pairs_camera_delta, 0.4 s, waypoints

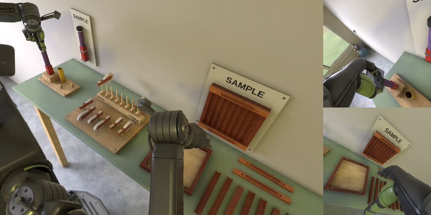R 64 124 617, -9 71 70, 74 -43 52, 96, tips 15 -12 123, 21 106 124, 4 106 125, -13 107 122, -28 104 102. L -578 -296 1035, -8 71 70, 58 60 -55, 24, tips 16 -27 124, 23 -66 125, 6 -66 125, -10 -40 61, -21 -40 55. Base. Camera 772, 9 -71 -70

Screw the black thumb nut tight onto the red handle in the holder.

R: position x=+0 y=+0 z=+0 rotation rx=+0.0 ry=+0.1 rz=-0.1 | L: position x=+1 y=+1 z=-3 rotation rx=-4.0 ry=+34.0 rz=+33.6 grip=-15 thumb thumb_x=-1 thumb_y=-16 thumb_z=-5 index index_x=+0 index_y=+6 index_z=-2 middle middle_x=+0 middle_y=+9 middle_z=-3 ring ring_x=+0 ring_y=-1 ring_z=-3 little little_x=+0 little_y=+0 little_z=-3 | base forward=+0 left=+0 turn_left=+0.0
